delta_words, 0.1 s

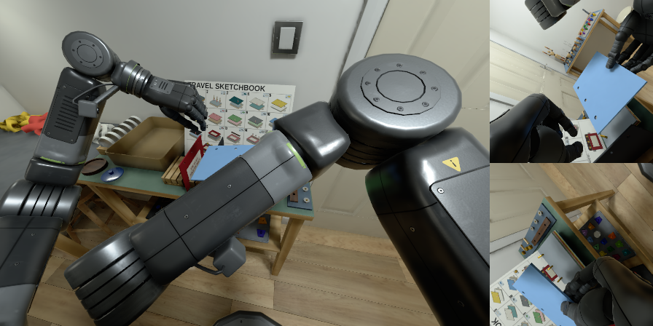R -46 271 238, 15 -7 99, 30 95 3, 0, tips 16 40 124, 22 54 125, 5 53 125, -12 50 121, -28 50 110. L -124 221 376, 30 90 31, -94 23 25, 1, tips 15 -35 124, 16 -59 125, 6 -44 74, -10 -40 66, -21 -40 59. Base. Head 4 33. Camera 1259, -1 68 73, 100 1 0

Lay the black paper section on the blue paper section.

R right 13 down 9 near 1 tipnear 6 cw 8 tipright 3t500519492i498488495m500497499r500498499l500500500 L right 17 down 24 away 10 tipaway 4 ccw 3 tipleft 8 open 1t500500500i500500500m500500500r500500500l500500499 B500500500
